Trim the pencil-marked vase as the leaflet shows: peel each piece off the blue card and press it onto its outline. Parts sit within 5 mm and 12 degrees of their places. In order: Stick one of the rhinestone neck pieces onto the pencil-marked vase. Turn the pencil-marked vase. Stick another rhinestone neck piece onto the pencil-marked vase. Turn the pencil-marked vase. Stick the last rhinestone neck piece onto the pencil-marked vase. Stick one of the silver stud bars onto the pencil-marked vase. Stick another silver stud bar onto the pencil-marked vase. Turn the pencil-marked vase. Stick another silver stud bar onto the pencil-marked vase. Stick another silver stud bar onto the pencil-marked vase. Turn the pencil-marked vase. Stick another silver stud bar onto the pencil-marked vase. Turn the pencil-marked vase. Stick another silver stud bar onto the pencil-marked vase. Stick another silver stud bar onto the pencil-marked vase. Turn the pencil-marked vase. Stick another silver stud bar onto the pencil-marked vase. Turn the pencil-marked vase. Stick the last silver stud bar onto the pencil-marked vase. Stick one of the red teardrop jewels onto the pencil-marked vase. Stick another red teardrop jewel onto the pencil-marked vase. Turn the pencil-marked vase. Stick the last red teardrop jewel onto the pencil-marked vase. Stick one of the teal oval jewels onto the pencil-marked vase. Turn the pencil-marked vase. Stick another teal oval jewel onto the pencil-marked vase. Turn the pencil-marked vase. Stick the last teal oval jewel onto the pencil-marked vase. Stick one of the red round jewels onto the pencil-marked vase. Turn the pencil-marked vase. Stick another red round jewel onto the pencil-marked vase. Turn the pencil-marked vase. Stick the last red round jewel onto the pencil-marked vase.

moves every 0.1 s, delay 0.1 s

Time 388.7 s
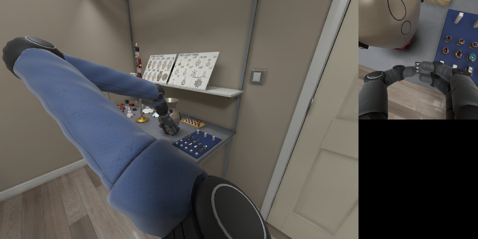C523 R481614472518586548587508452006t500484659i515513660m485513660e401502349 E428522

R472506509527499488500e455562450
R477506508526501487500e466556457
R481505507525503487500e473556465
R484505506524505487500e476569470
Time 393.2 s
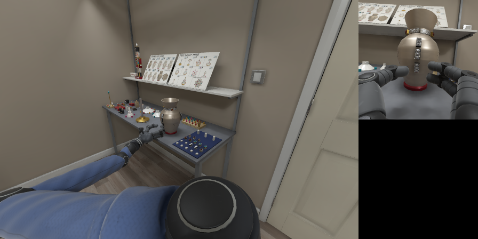C523 R462608484563476574576496435046t500466661i515534664m485534664e378594317 E428522

R504445485480493503500t500473509i500526506m500526506e487420480
R505449491480492503500t500474502i500524501m500525501e493424488
R506453497480492503500t500475500i500519500m500519500
R506457501480493503500t500487500i500515500m500515500
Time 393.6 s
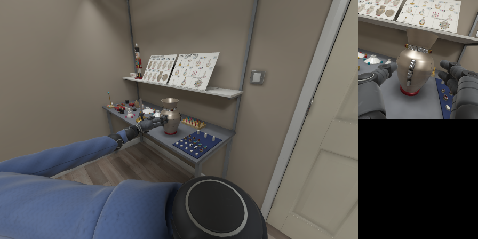C522 R463588480555499584582483446112t500432677i515567679m485567678e373564308 E428522

R508459505480493503500t500493500i500509500
R509461509480492504500t500497500
R510463511480492504500e527412524
R511466513479492504500
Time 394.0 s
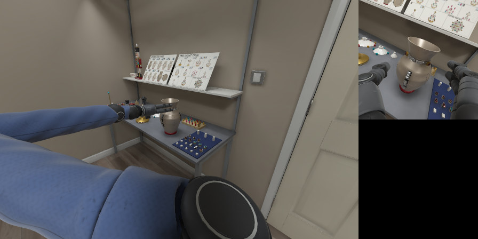C522 R466573482545525586588473462142t500418677i515582678m485582678e377532311 E428522

R511468516478491504500e537426534
R512469520476491504500e543432542
R513472523475490505500e553431548
R514474524474490505500e563433553
